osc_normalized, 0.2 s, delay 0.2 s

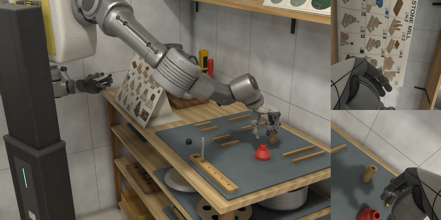R 421 -644 902, 0 1 -100, 92 -40 0, 39, tips 14 23 134, 25 78 136, 7 78 135, -11 44 71. L 299 63 1029, 20 -85 49, -84 11 53, 29, tips 15 -28 134, 26 -73 135, 6 -74 135, -11 -44 71. Base. Camera -758 -1212 1520, 70 61 -37, 65 -76 -3

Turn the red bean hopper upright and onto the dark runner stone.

[0.000, 0.000, 0.000, 0.000, 0.000, 0.000, 0.25, 0.000, 0.000, 0.000, 0.000, 0.000, 0.000, 0.000, 0.000, 0.000, 0.000, 0.000, 0.000, 0.000, 0.000, 0.000, 0.000, 0.000, 0.000, 0.44, 0.000, 0.000, 0.000, 0.000, 0.000, 0.000, 0.000, 0.000, 0.000, 0.000, 0.000, 0.000, 0.000, 0.000, 0.000]
